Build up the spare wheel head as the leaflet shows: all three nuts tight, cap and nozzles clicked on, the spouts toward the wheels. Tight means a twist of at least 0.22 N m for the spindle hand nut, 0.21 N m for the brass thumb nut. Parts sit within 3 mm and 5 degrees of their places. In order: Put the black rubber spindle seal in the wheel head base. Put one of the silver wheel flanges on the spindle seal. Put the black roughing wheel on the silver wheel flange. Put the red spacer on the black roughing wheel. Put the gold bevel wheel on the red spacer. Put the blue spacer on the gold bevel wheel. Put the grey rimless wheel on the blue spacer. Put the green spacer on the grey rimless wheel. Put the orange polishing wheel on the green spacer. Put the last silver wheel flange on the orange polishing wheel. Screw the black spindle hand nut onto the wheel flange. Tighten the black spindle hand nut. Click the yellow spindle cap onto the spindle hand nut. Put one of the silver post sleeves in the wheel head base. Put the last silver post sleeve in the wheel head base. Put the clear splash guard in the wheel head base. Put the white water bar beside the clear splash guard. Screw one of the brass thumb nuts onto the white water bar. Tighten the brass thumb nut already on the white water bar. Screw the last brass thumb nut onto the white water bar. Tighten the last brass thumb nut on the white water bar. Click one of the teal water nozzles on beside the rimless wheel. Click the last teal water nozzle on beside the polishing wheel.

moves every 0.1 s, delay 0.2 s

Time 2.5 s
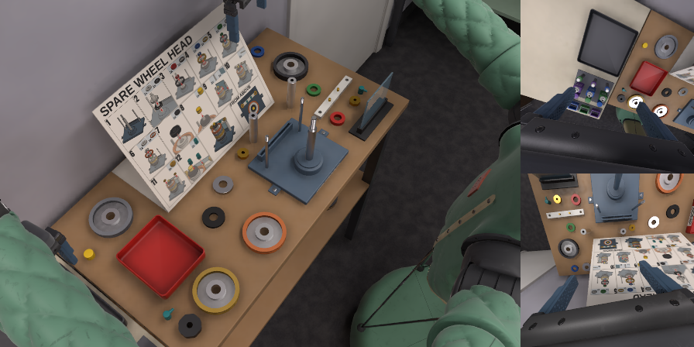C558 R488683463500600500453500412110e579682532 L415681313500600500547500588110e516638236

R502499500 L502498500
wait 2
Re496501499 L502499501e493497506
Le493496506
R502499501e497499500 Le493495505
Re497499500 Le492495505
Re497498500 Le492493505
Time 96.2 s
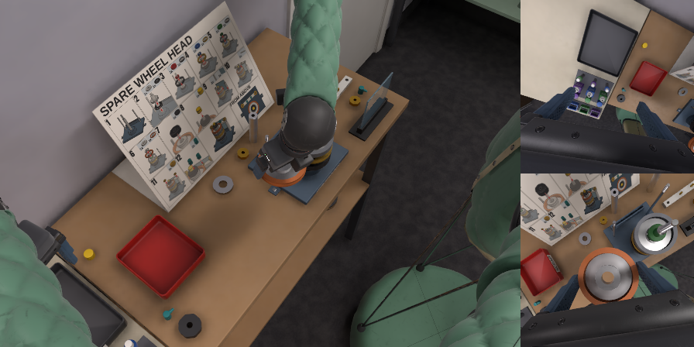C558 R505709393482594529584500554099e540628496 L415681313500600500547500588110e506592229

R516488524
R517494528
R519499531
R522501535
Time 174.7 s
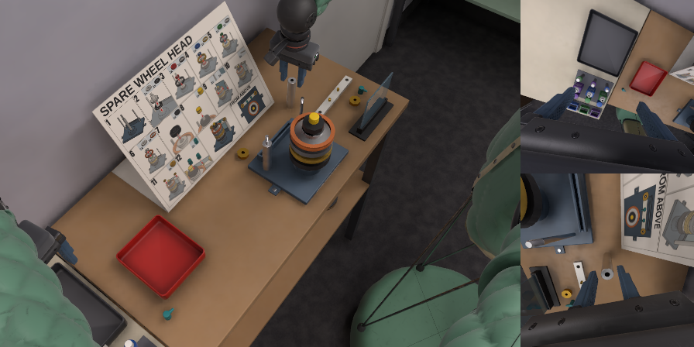C558 R514737470500600501412499547035e603635548 L414682313500600500547500588110e506592230

R501507500500499500465
R502503501
hold
hold
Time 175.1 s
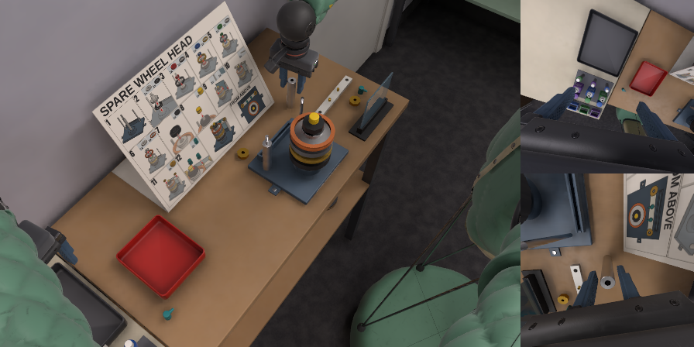C558 R514742470500600501411500546025e601637548 L414682313500600500547500588110e506592229

R501499500
hold
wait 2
R501495500
R502489500
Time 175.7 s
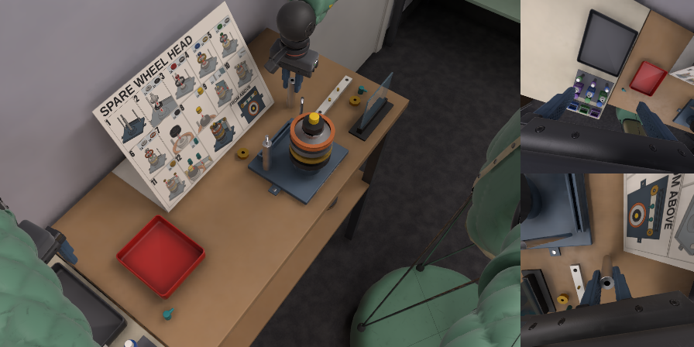C558 R514742470500600501411500546021e601637548 L414682313500600500547500588110e506592229

R502478498
R502466495
R503455490e500480499
R505449486e498475497
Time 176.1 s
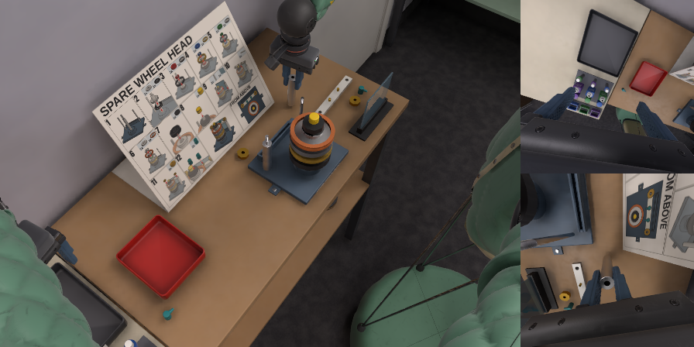C558 R514738470500600501411499546021e602635548 L414682313500600500547500588110e506592229

R505447481e496475496
R506450478e491478493
R506458474e488479492
R506465472
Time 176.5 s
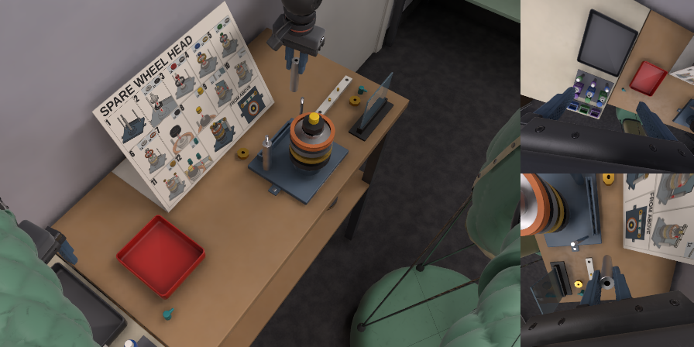C558 R516717464499600501411499546021e603625547 L415681313500600500547500588110e506592229

R507476473
R506486477
R505495483
R504501489
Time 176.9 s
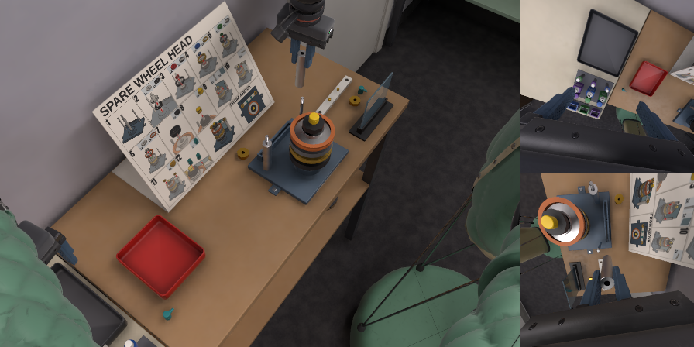C558 R518702452500600501411499546021e599616544 L414682313500600500547500588110e506592230

R503504495
R502503498
R502501500
hold
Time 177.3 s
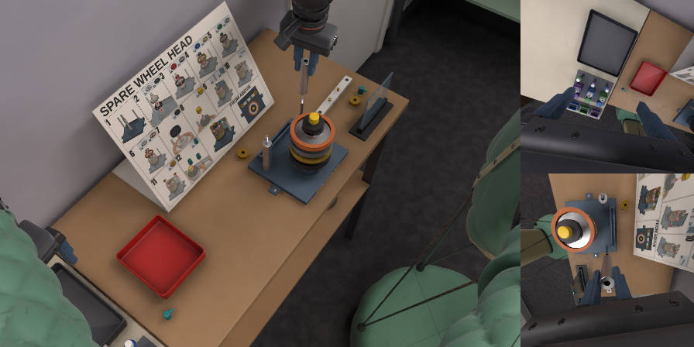C558 R519702446500600501411500546021e596616542 L414682313500600500547500588110e506592230

hold
hold
R501500501499501500500
R501502501
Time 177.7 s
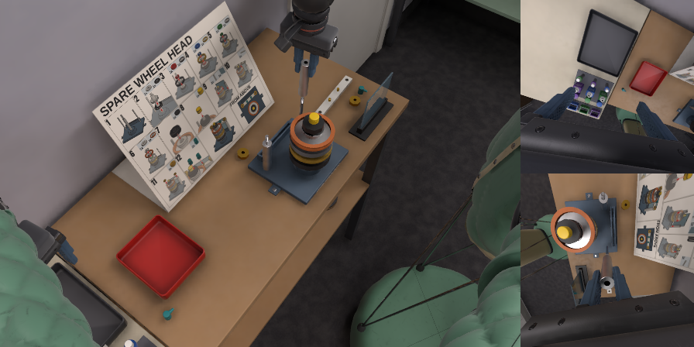C558 R519703446500600501411500546021e595617542 L414682313500600500547500588110e506592230

R502505501
R502508501
R502510501
R502513500e493508499
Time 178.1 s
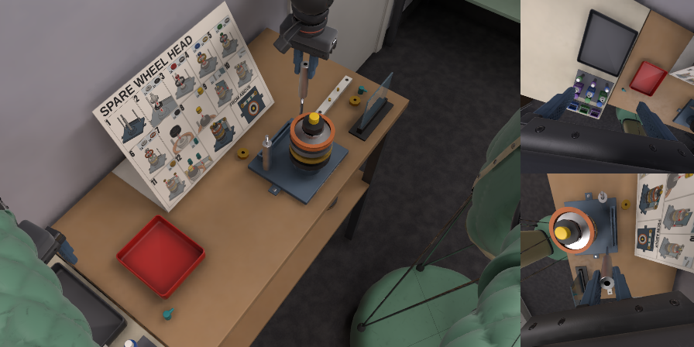C558 R519705446500600500412500547021e595618543 L414682313500600500547500588110e506592230

R501519500e491510498
R501525500e490515498
R502531501e490520498
R502533501e490521498
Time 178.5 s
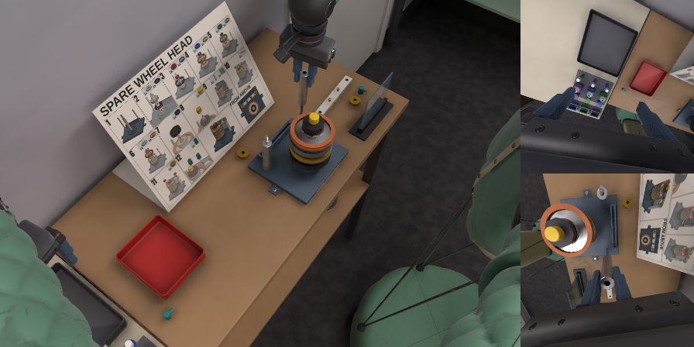C558 R519713446500600500412500547021e594621543 L414682313500600500547500588110e506592230

R502535501e489522497
R502533500e488521496
R502529500e490520497
R502524500e491517497
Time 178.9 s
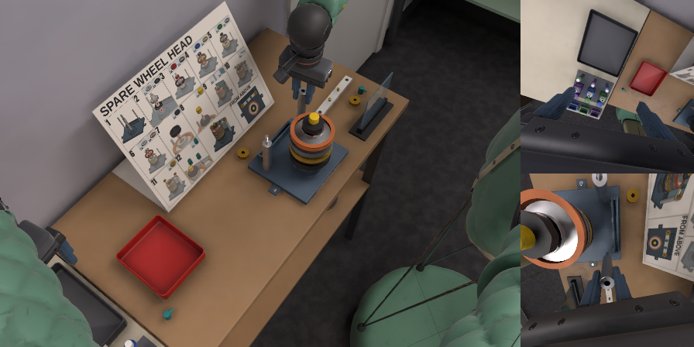C558 R519728447500600500412500547021e591629542 L414682313500600500547500588110e506593230

R502517501e493514497
R502510501500500500515e494509497
R502504501500500500511e496506498
Re496502498
